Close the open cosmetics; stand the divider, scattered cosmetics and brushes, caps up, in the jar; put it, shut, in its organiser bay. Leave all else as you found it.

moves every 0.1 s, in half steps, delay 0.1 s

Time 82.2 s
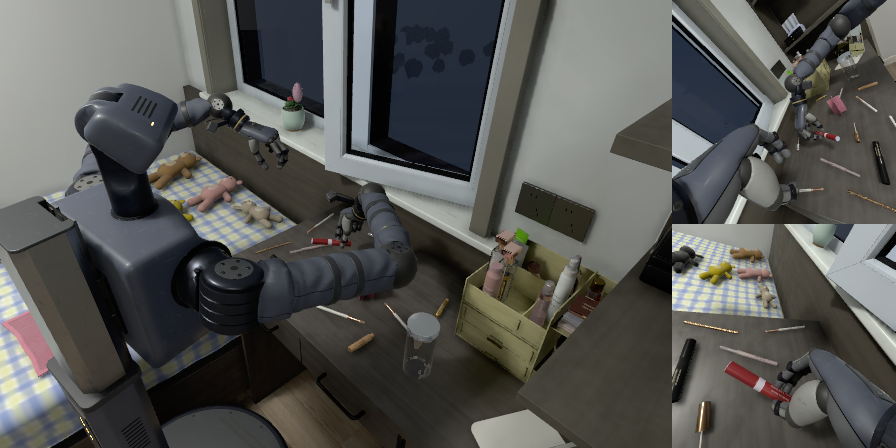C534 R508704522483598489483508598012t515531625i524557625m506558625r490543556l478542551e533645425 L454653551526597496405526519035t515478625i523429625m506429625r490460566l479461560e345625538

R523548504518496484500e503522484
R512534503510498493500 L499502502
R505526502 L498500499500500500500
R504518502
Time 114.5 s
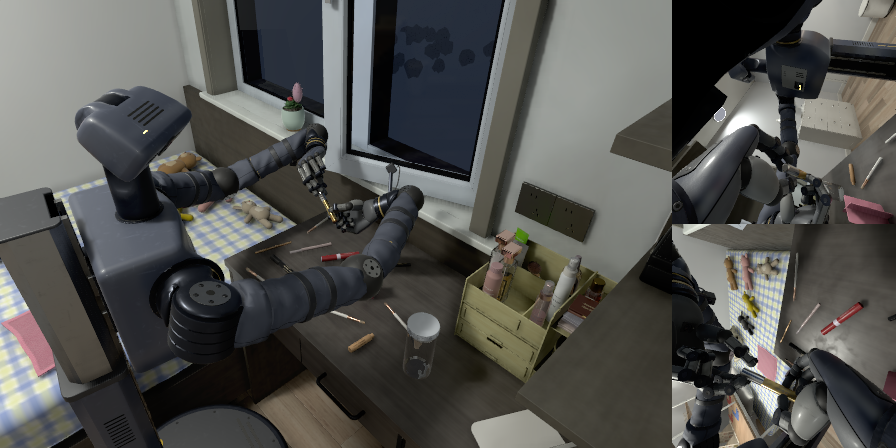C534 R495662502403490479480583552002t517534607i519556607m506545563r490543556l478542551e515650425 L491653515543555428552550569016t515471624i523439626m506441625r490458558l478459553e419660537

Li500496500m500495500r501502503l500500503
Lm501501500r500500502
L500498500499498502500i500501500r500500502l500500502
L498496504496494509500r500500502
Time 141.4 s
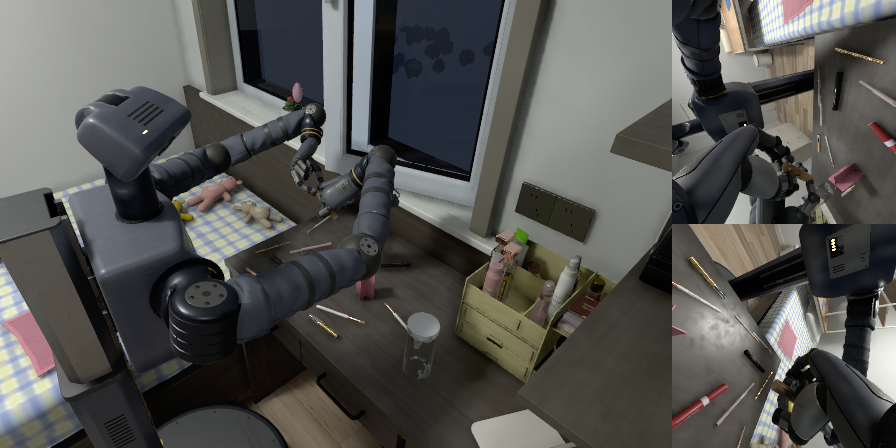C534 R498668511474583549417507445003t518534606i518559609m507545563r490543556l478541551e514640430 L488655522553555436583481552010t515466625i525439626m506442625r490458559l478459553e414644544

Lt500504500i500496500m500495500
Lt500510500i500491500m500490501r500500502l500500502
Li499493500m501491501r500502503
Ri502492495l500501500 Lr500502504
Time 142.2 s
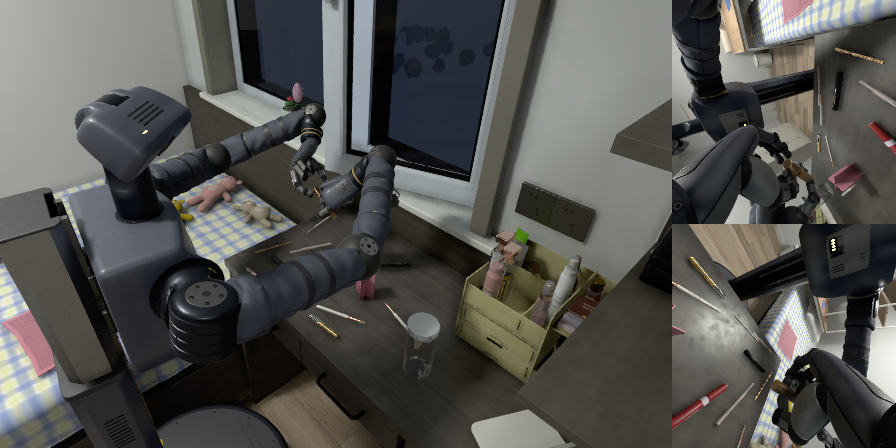C534 R498668511474583549417507445003t518534606i519558608m507545563r490543556l478542551e514640430 L488655522553555436583481552032t515477625i524430626m506430626r490460564l478459557e414644544

L497498501496496505500t500499500r500500502
L496494505488490512500l501502502
L490490513482482520500
L485484519479476528500
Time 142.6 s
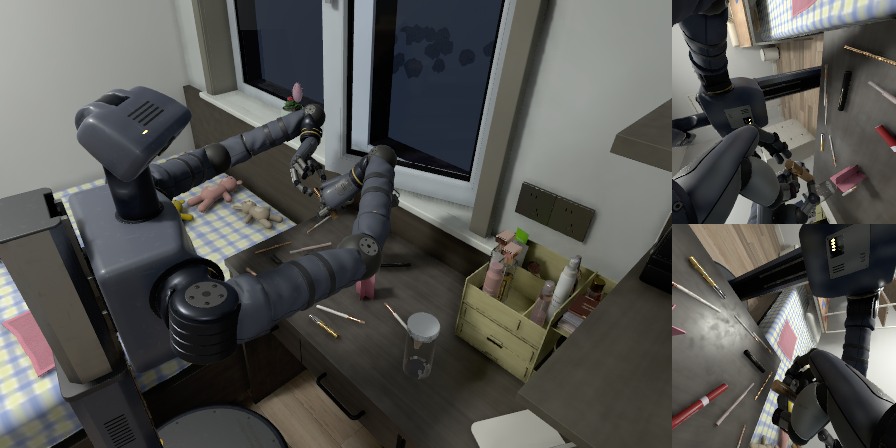C534 R498668511474583549417507445003t518534606i519558608m507545563r490543556l478542551e514640430 L488654523553555435581489557031t515477625i524430626m506430626r490460566l479460559e414645544

R498506495498502499500e509494491 L482482520488462525500e454494514
R496516485493504497500e516492485 L483482519501446522500e422488522
R494526475487504494500e514504480 L485484513508438521500
R490538469482506492500e511514481 L491490505507436523500
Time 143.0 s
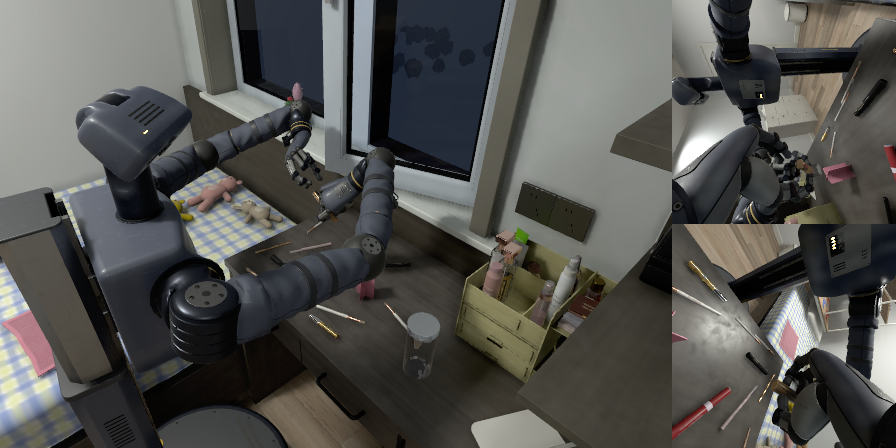C534 R497671509476585546416506446003t518534606i519558608m507545563r490543556l478542551e516639428 L485651528562562452558506581031t515476625i524430626m506430626r490460566l479461560e404644547

R489550462478510490500e514520480 L499494502504436524500
R489558457475510488500e511524476 L504496502502436525500
R489564456475510488500e509526480 L504496502497434525500
R487566457474510490500e506526483 L504498500494434524500
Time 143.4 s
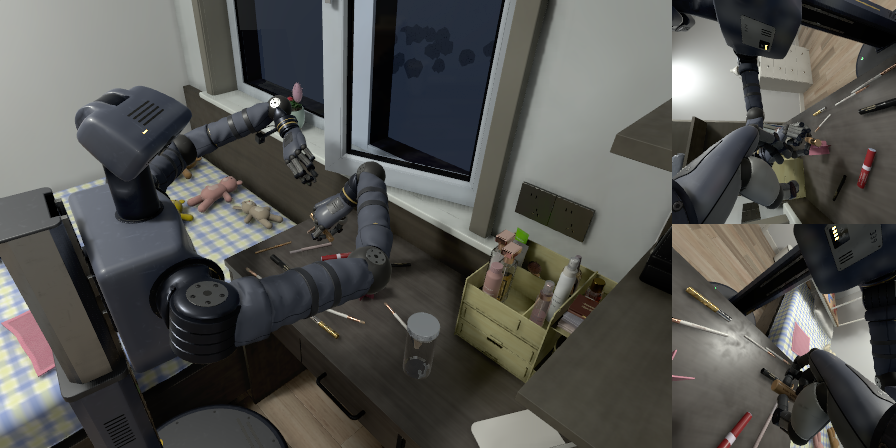C534 R495682500486594532413504451003t518534606i519558608m507545563r490543556l478542551e518644423 L485650530564576486510510599031t515476625i524430626m506430626r490460566l479461560e389640549

R488568459474510490500e502524486 L506500501492436523500
R489568462476510491500 L509500500487436523500
R490568465477510492500 L509500500484436521500
R491568467479508493500 L510500502483436519500
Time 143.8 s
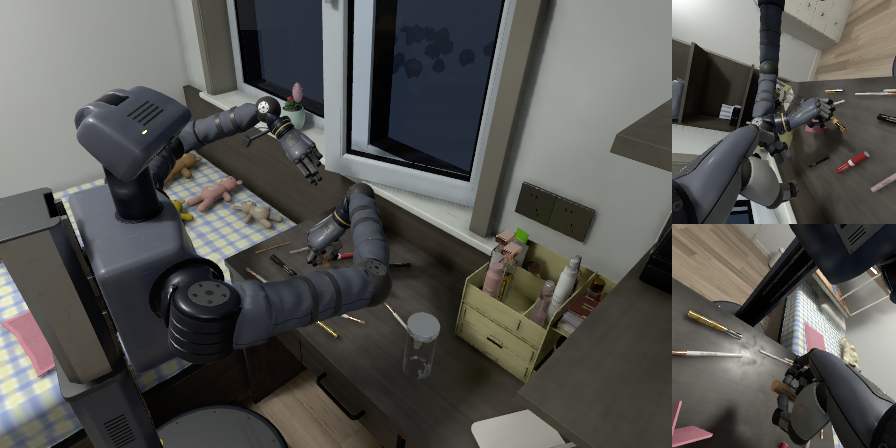C534 R493698490495599514409502457003t518534606i519558608m507545563r490543556l478542551e519649420 L486651531550586509460514590031t515476625i524430626m506430626r490460566l479461560e381636549

R492560474484506497500 L510502502480434515500
R495550482488504497500 L511502500478434514500
R497540488493502497500 L511502500477438512500
R499530493496502498500 L513502501475438506500
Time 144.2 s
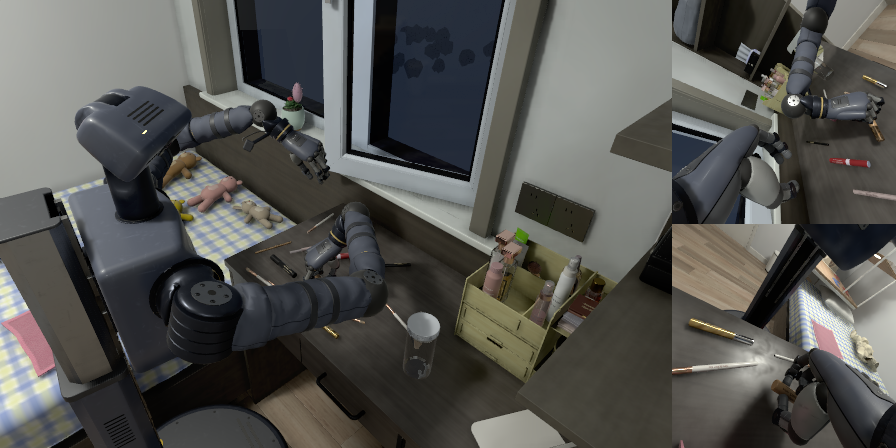C534 R491711485499600503408500461003t518534606i519558608m507545563r490543556l478542551e517655419 L487651532533593516420518558031t515476625i524430626m506430626r490460566l479461560e379633549

R500522496 L510504502474438504500
R499516497 L510504502475438502500
R499514497 L512506503476438500500
R500514500 L512508503477440496500e513496501
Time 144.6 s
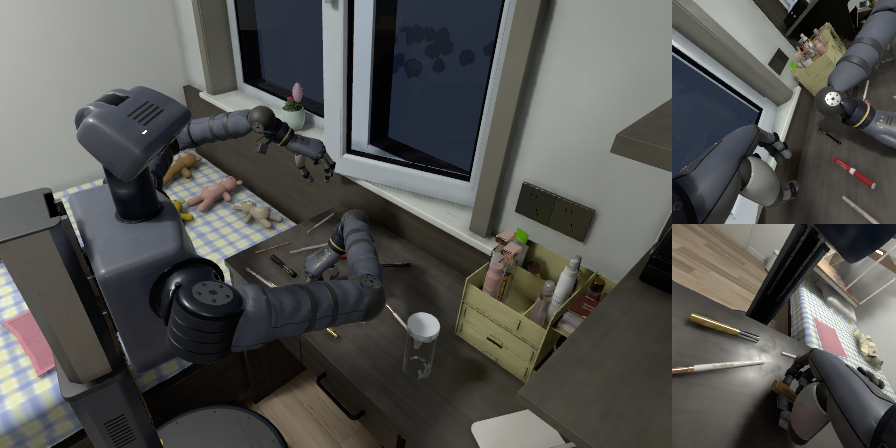C534 R491715484499600502408500462003t518534606i519558608m507545563r490543556l478542551e516658419 L489652533524596511403523512031t515476625i524430626m506430626r490460566l479461560e380632550

R500510500 L510506502480450495500
L508504501485464493500
L504504500493480497500
L503500499498492499500
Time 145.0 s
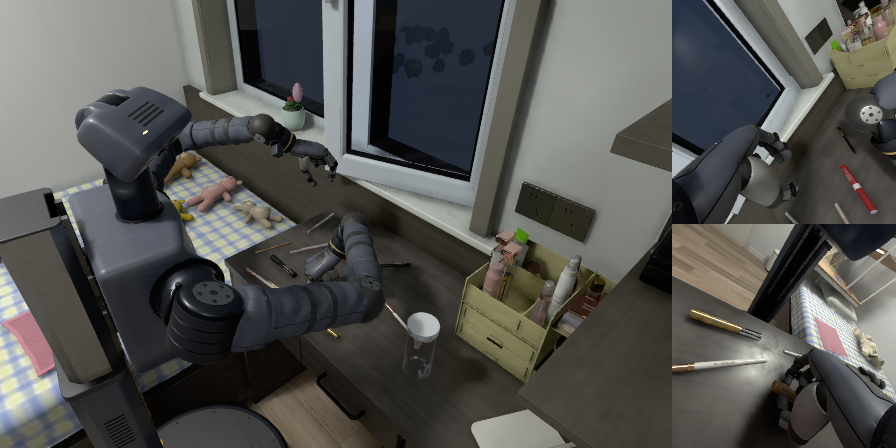C534 R491717484499600502408500462003t518534606i519558608m507545563r490543556l478542551e516659419 L492654533525597506406525476031t515476625i524430626m506430626r490460566l479461560e383633550

hold
L500500500
Rt501505498i501494497
Rt500502499i500497499
Rt500499500i500501500
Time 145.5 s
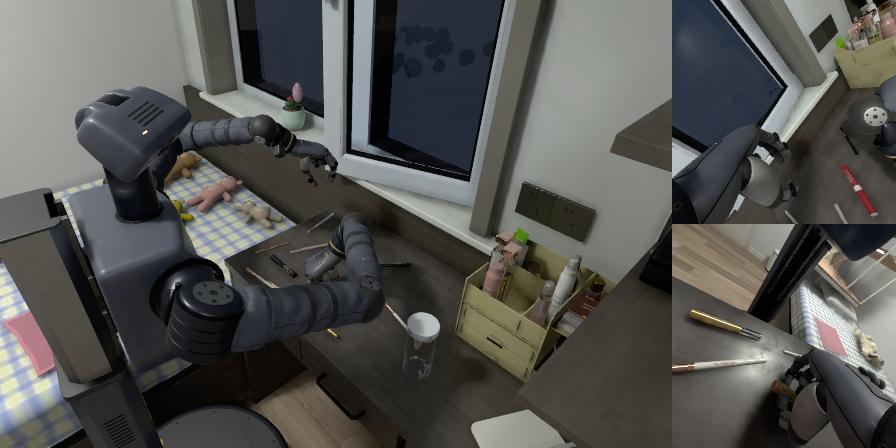C534 R491717484499600502408500462003t518533606i519558608m507545563r490543556l478542551e516659419 L492654533525597507407525475031t515476625i524430626m506430626r490460566l479461560e383633550

Rt500498500i500502500
Rt500496500i500502499
Rt500495501i500503499
Rt499492500i499509500m500499504r500500503l501498502
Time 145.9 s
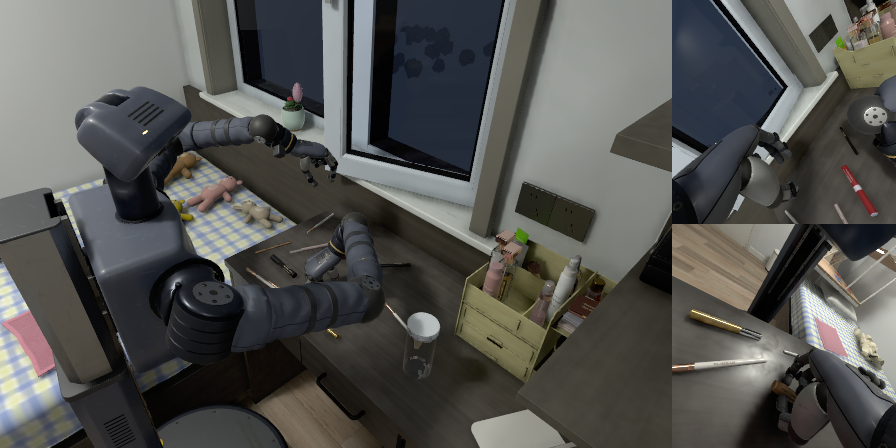C534 R491717484499600502408500462008t518530606i519561608m507545563r490543556l478542551e516659419 L492654533525597507407525475031t515476625i524430626m506430626r490460566l479461560e383633550

Rt499495500m500499506r500499504l500499503
Ri498505500m500500506r500498507l501498505
Rm500500506l500499504
R500498500m500500505r500500503
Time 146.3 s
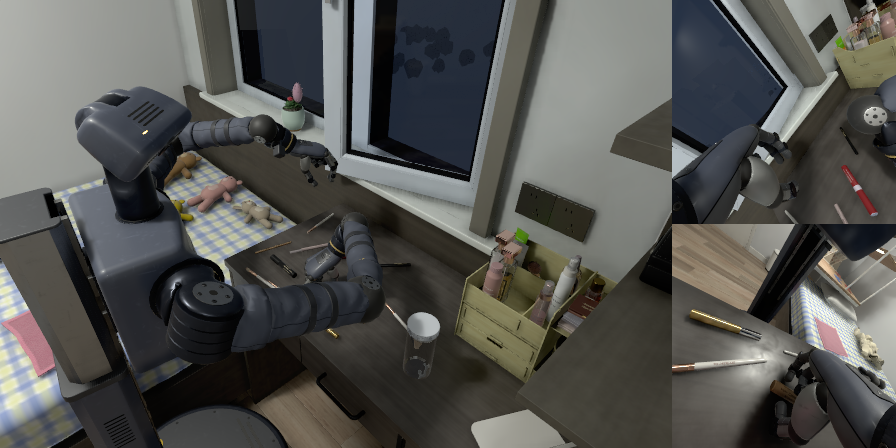C534 R491717484499600502408500462018t517524606i517569608m507544569r490541562l478540555e516659419 L492654533525597507407525475031t515476625i524430626m506430626r490460566l479461560e383633550

R500488500m500499504r500500502l500500502
R500476500r500500502e507482503
R501462498l500500502
R501450498r500500502
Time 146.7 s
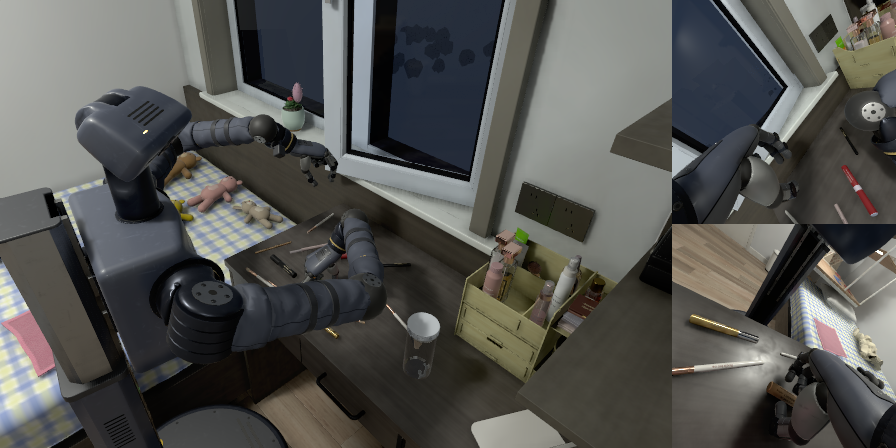C534 R491713484499600502408500462017t517524606i517569608m507543574r490541565l478540558e517657419 L492654533525597507407525475031t515476625i524430626m506430626r490460566l479461560e383633550

R500450500l501500501
R498460499
R500476500l501499501
R500490500
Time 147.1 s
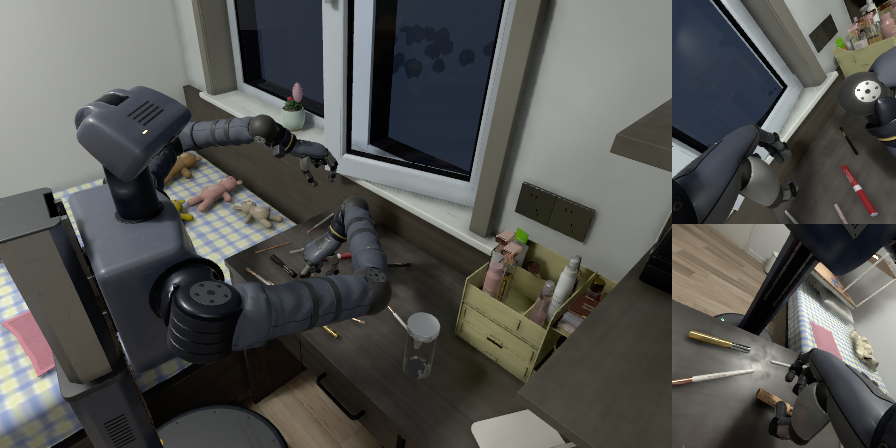C534 R491704484499600502408500462017t517524606i517569608m507543574r490541566l479540559e519653418 L492654533525597507407525475031t515476625i524430626m506430626r490460566l479461560e383633550

hold
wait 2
Rt500499503i500503504m500500503
Rt501491511i499512513m499502517r500498508l500500502
Rt501478517i501526517m498521540r499506534l501498519
